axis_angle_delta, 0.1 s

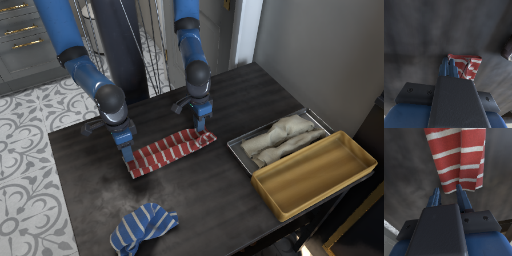R 421 -172 30, 7 -1 -100, 100 0 7, 38. L 420 93 14, 8 0 -100, 100 0 8, 3. Base. Camera 1011 -235 790, -58 29 -76, 46 89 -1

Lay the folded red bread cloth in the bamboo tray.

right position: 0.1 0.1 -0.1
left position: -0.1 0.0 -0.5; rotation: -0.36 0.93 -0.10 0.4; gripper: 0.5
base: 0.0 0.0 0.0
